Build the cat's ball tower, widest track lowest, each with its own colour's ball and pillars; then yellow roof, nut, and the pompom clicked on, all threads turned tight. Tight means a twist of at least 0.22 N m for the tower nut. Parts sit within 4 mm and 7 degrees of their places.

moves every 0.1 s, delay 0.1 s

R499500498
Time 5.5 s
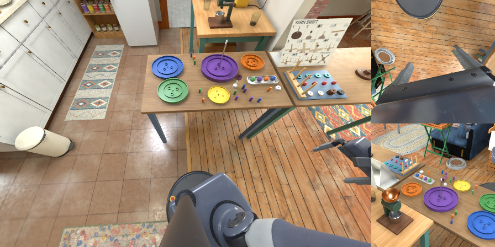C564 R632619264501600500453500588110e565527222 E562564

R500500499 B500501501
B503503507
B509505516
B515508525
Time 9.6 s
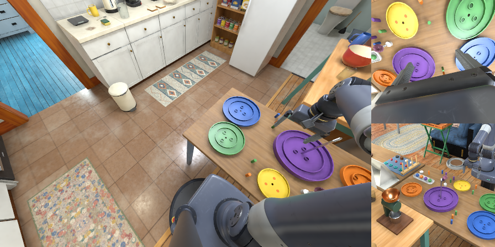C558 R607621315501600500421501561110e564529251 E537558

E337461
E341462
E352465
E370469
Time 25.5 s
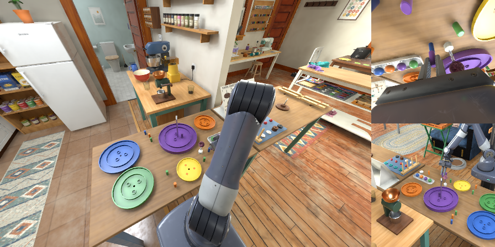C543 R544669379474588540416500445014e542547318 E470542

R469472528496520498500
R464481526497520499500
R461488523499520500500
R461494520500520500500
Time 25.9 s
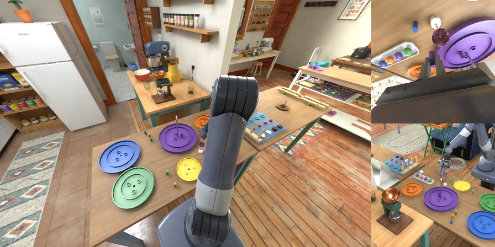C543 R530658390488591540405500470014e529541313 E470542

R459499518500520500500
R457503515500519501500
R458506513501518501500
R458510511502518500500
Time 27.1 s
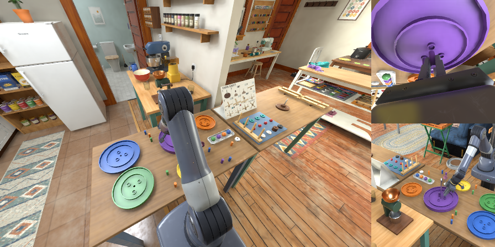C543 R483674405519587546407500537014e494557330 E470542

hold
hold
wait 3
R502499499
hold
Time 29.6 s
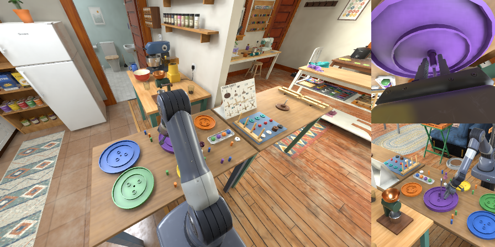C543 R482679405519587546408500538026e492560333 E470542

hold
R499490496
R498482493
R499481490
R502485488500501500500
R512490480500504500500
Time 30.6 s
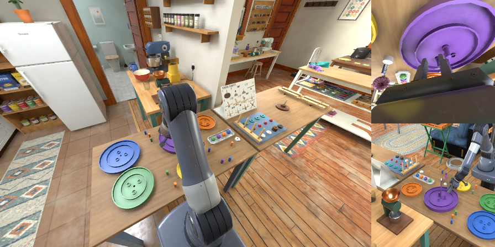C543 R490672391523587543412500548029e496551323 E470542

R551503460499516500500
R553503463499517500500
R553503466500518500500
R556502469500518499500
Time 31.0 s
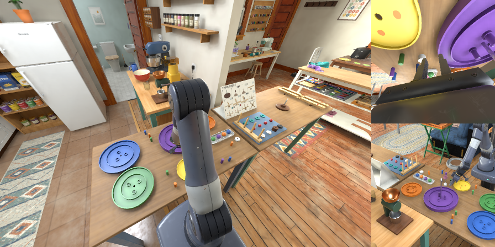C543 R512673375532588536426500567029e504546319 E470542

R558501471500518499500
R558500476500518499500
R559501479500519499500
R557501486500518499500
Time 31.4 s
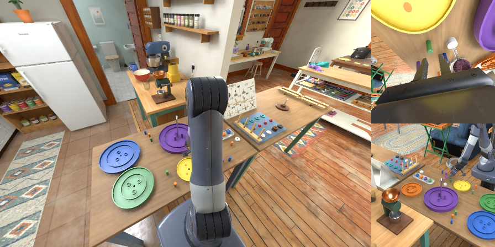C543 R536674362541588526446500584029e515544318 E470542

R552501491500516498500
R539502496500511498500
R525504500500507499500
R512503501
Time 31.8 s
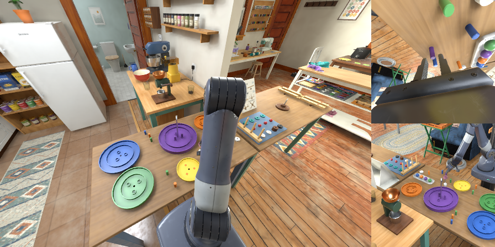C543 R558675358547587516467500594029e526545320 E470542

hold
hold
hold
hold
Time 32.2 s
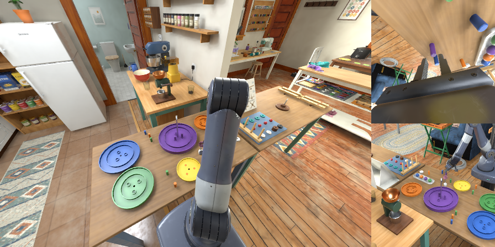C543 R561675358547587515469500595029e528546321 E470542

R500500501
hold
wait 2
R501509501
R504519502
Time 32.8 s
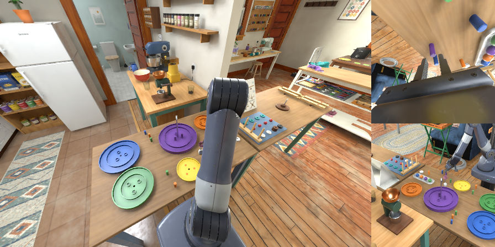C543 R561676358547587515469500595029e528546321 E470542

R505522502
R504517501
R502509500
hold
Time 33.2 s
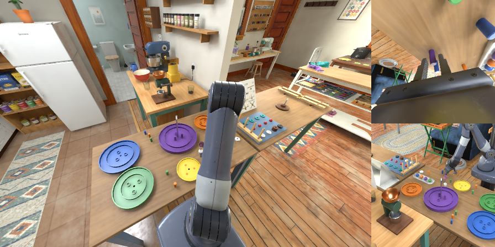C543 R562684359547587515469500595029e530552329 E470542

R500500500
R500499500500500500471
hold
hold
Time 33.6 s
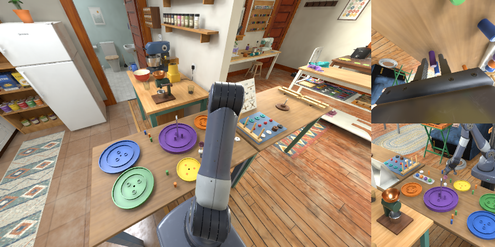C543 R563684359547587515469500595027e530552330 E470542

hold
hold
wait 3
R500492500
R497484500
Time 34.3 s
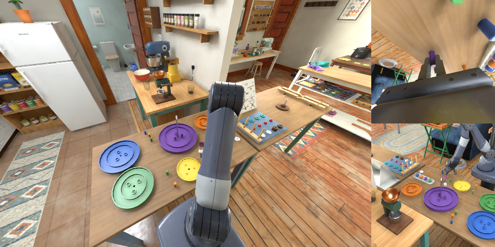C543 R563684359547587515469500595014e530552329 E470542

R486478500501502499500
R472477502500503499500
R458479505500504499500
R450482507500506499500
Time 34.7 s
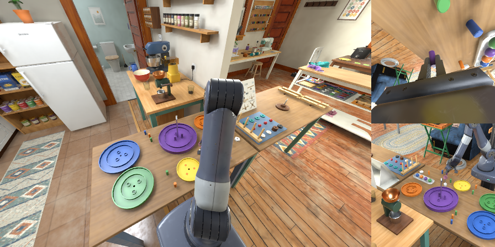C543 R556676360549586515471500596014e525546323 E470542

R446485509500507499500
R445487511500507499500
R446489514500507500500
R446491517500508500500
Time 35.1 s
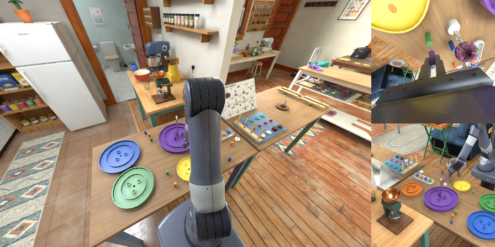C543 R533669364551585510481500598014e511545319 E470542

R447493520500508500500
R447494522500509500500
R449495525500509500500
R450496529500510500500
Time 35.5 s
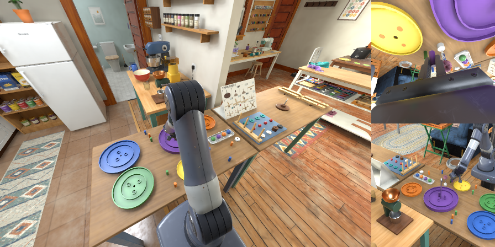C543 R510665372552585503493500600014e499549322 E470542

R453498534501511500500
R457499537501511500500
R462500542500512501500
R469502546500513501500
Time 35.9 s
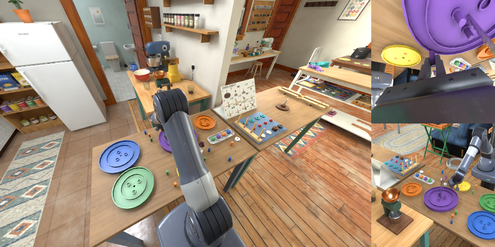C543 R489664386552585495509500600014e489560331 E470542

R480505549501513501500
R490508550501512501500
R501512547501511501500
R511516541502509501500
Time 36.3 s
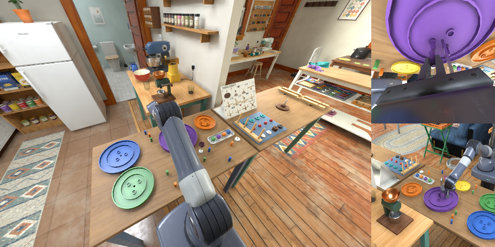C543 R479666406549586485528501596014e484582346 E470542

R514517528502506501500
R512515513501503501500
R507509504
R503503501
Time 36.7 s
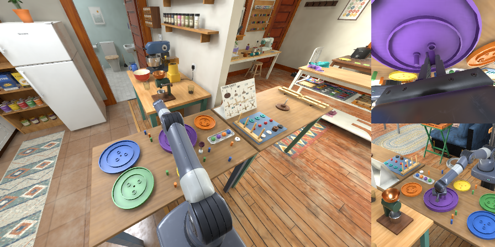C543 R483673418546586481538500593014e487599354 E470542

hold
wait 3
R501499499
hold
R501499499
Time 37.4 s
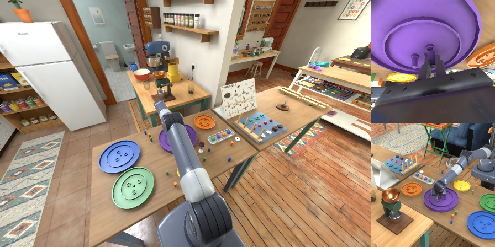C543 R484674418546587481537500593014e487600354 E470542

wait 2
R499500498
R498501498
R499503498
R500506499
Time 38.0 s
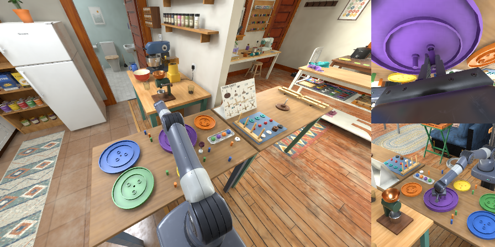C543 R484675418546587481537500593014e487599354 E470542

R501507499
R501506499
R500504499
R500504500
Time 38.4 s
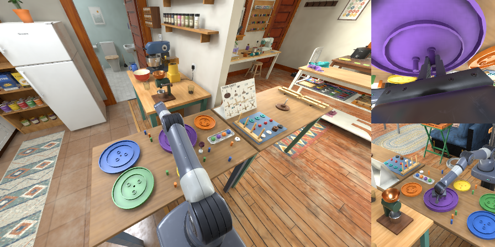C543 R484677418546587481537500593014e486601354 E470542

hold
R501500499
hold
hold
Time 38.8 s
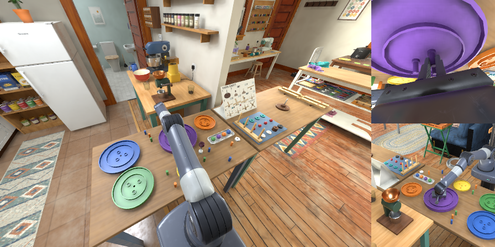C543 R483679418546587481537500593014e486602355 E470542

R501499500500500500512
hold
hold
hold
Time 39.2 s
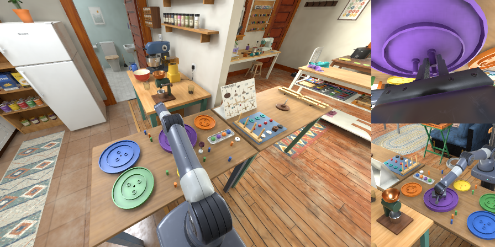C543 R484679418546587481537500593026e486602355 E470542

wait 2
R500498499
R497491500
R493482502
R490469501
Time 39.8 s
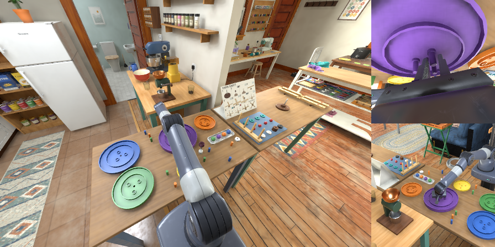C543 R483677418546587481537500593026e486602354 E470542

R490459499501500501519
R497450492502501503500
R508449484502501505500
R523453480502500506500
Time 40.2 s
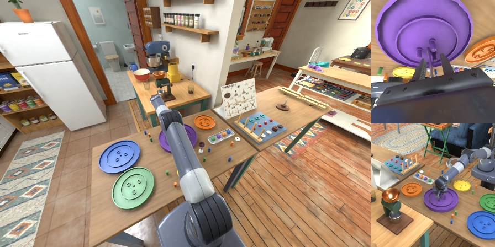C543 R480661417545588482538499593041e486593351 E470542

R534461479502500506500
R544474482502501506500
R551483486502501506500
R556493491502500505500
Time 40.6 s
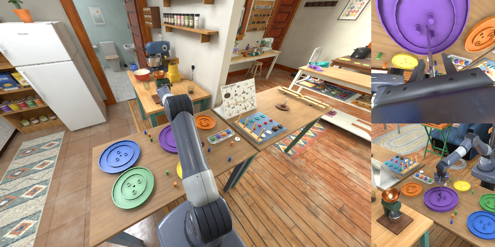C543 R493645409537592485538500592045e497567341 E470542

R557501494502500505500
R557508497501500504500
R557512500501500503500
R556516503501500503500
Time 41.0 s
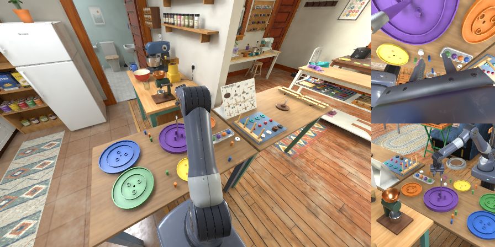C543 R517645407530595488538500592045e510558337 E470542

R554520503501500502500
R552523504501500502500
R551526505
R549530506501500501500
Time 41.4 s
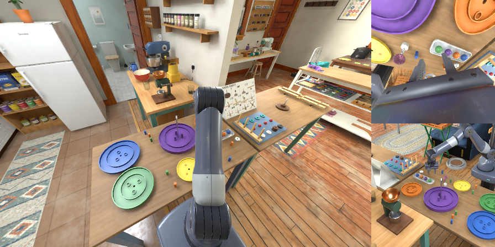C543 R540653408526596489538501592045e522561339 E470542

R546532507502499501500
R540533506
R532533504
R520527502500500500500
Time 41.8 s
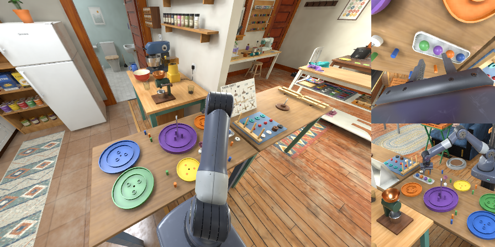C543 R560667411524597490538500593045e532569345 E470542

R510518500
R503508500
R501502499
hold
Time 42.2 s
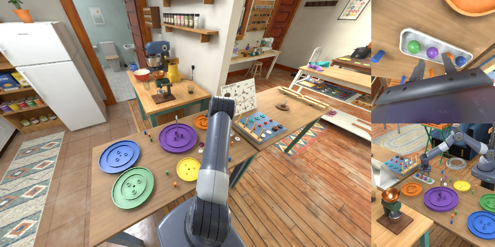C543 R566676412524597490538500593045e536575348 E470542

hold
hold
hold
R499499499
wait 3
R500505498
R501511498
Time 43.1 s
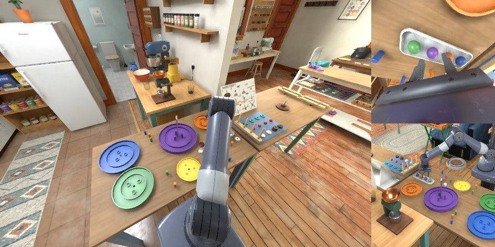C543 R566676412524596490538500593045e536575348 E470542

R503516498
R503518498
R502515497
R501510498
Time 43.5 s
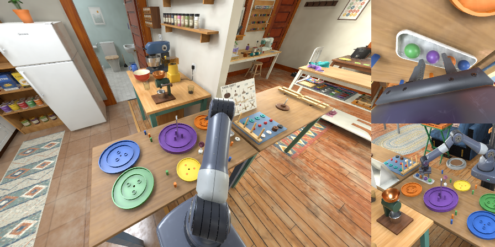C543 R567682412524596490538500593045e537578350 E470542

R501505499
hold
hold
R500499499501500500485
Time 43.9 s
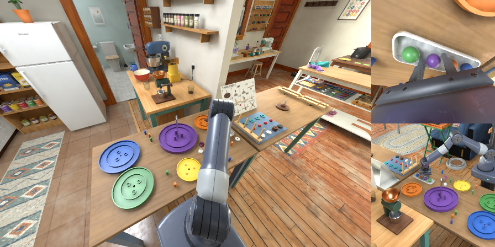C543 R567685411524596490538500593045e537580351 E470542

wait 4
R500499499500500500495
hold
hold
R499490499
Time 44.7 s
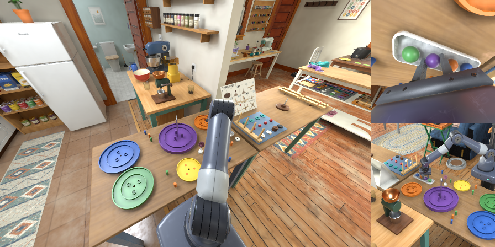C543 R567685411524597490538500593034e537579351 E470542

R497480499500499500500
R485471495500493500500
R472469490500487500500
R458472486500481500500
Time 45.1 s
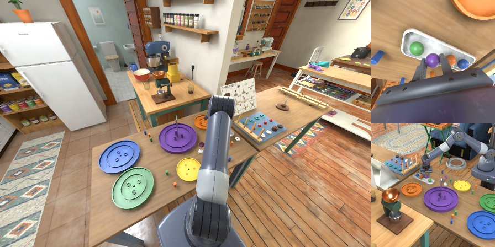C543 R563677410525597492531499595034e535574348 E470542

R449480483499477500500
R444487481499476500500
R443491481500476500500
R443495482500476500500
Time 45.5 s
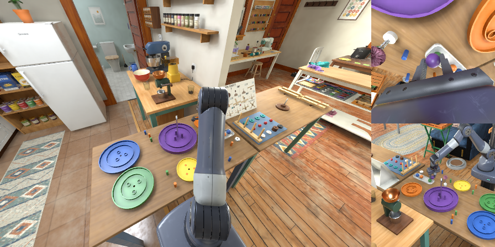C543 R541669403527596501498500600034e524560339 E470542

R442498482500476501500
R443500483500476501500
R442502483500476501500
R442504484499477501500
